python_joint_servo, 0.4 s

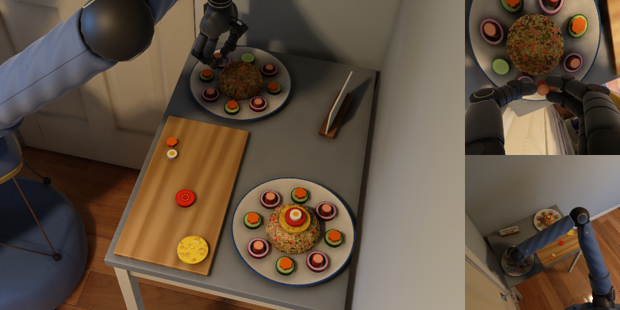R joints -32 143 37 108 -67 38 -44, 707 -328 72, -2 0 -100, -98 -20 2, 13, tips 0 -20 159, 15 13 161, -15 17 160. Torso joints 388. Base. Camera 54 -1270 1181, 36 48 -80, 81 -58 2
arm.servo_j([-0.561, 2.502, 0.647, 1.891, -1.164, 0.661, -0.760])
arm.gripper.move(0.013)
arm.move_thumb(0.000, -0.020, 0.159)
arm.move_index(0.015, 0.013, 0.161)
arm.move_middle(-0.015, 0.017, 0.160)
torso.move(0.388)
base.move(0.000, 0.000, 0.000)

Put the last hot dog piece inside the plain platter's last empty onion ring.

arm.servo_j([-0.691, 2.516, 0.772, 1.823, -1.209, 0.610, -0.713])
arm.gripper.move(0.009)
arm.move_thumb(0.000, -0.019, 0.158)
arm.move_index(0.015, 0.011, 0.160)
arm.move_middle(-0.015, 0.016, 0.160)
